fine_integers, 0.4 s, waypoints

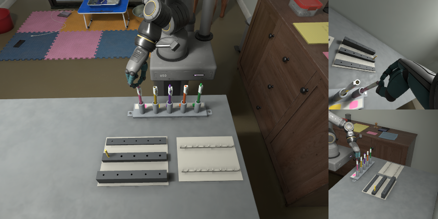R 385 -122 150, 8 -6 -99, 77 -63 10, 0, tips 14 30 91, 16 44 93, 6 38 52. Base. Camera 839 -30 602, -62 -1 -79, 0 100 -2
38532,-12174,14990,27585,12990,671,0,1390,3035,9081,1578,4392,9254,581,3798,5214,0,0,0

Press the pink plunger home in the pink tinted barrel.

38532,-12174,14590,27608,13012,583,10,1387,2934,9081,1569,4494,9254,578,3804,5297,6,2,2
